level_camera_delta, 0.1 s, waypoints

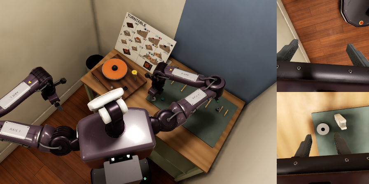R 179 1214 625, 0 100 0, 65 0 76, 50. L -408 1105 513, 0 100 0, 54 0 -84, 110. Base. Camera 1293, 5 88 47, 100 -6 0

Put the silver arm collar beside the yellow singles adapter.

R500545500501500501500 L500500500500500500500 B500500500
